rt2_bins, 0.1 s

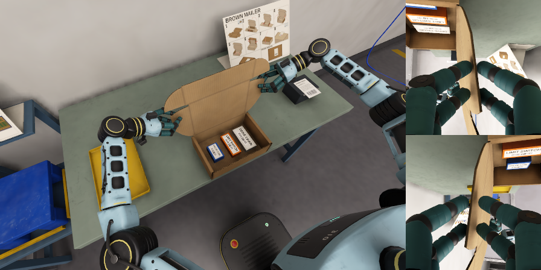R 618 -188 1017, 18 82 -54, -98 20 -3, 10, tips 19 -13 131, 19 13 131, -19 11 131, -19 -14 131. L 616 190 1017, 16 -83 -53, 98 17 2, 4, tips 18 11 131, 19 -9 131, -19 -11 131, -19 11 131. Base. Camera 226 251 1561, 46 -20 -87, -44 -90 -3

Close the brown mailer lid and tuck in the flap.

0 123 129 128 128 129 114 249 128 129 128 128 127 128 128 127 128 128 129 128 123 127 128 129 129 143 255 128 127 128 128 127 128 128 129 128 128 127 128 128 128 128
